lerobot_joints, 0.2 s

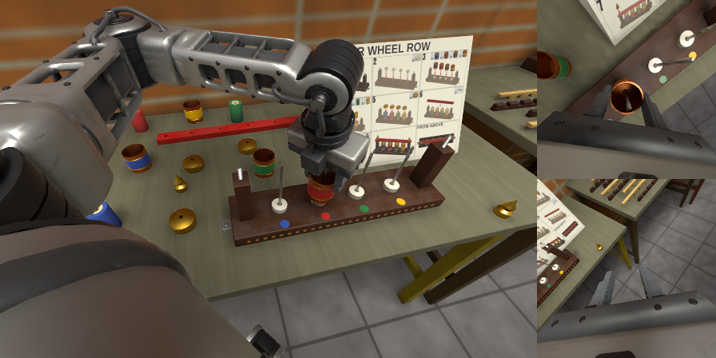R joints 84 93 -57 130 -95 71 32, 413 -339 1018, 70 10 -71, 15 -99 0, 43. L joints 90 48 -88 125 -103 88 76, 401 155 856, 26 -1 -97, -3 -100 0, 51. Torso joints 295. Base. Head 38 47. Camera 103 50 1168, 54 43 -73, 62 -78 0
{"right_j1.pos": 84.2, "right_j2.pos": 93.1, "right_j3.pos": -56.9, "right_j4.pos": 130.2, "right_j5.pos": -94.7, "right_j6.pos": 71.4, "right_j7.pos": 31.6, "right_grip.pos": 40, "left_j1.pos": 90.0, "left_j2.pos": 48.5, "left_j3.pos": -88.1, "left_j4.pos": 125.3, "left_j5.pos": -103.5, "left_j6.pos": 87.8, "left_j7.pos": 75.5, "left_grip.pos": 46, "t1.pos": 295.1, "forward.pos": 0.0, "left.pos": 0.0, "turn_left.pos": 0.0, "pan.pos": 38.3, "tilt.pos": 46.5}

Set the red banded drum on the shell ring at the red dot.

{"right_j1.pos": 84.0, "right_j2.pos": 93.2, "right_j3.pos": -57.0, "right_j4.pos": 130.3, "right_j5.pos": -94.8, "right_j6.pos": 71.2, "right_j7.pos": 31.7, "right_grip.pos": 40, "left_j1.pos": 89.2, "left_j2.pos": 48.5, "left_j3.pos": -89.1, "left_j4.pos": 125.4, "left_j5.pos": -104.9, "left_j6.pos": 86.8, "left_j7.pos": 75.8, "left_grip.pos": 43, "t1.pos": 295.7, "forward.pos": 0.0, "left.pos": 0.0, "turn_left.pos": 0.0, "pan.pos": 38.3, "tilt.pos": 46.5}
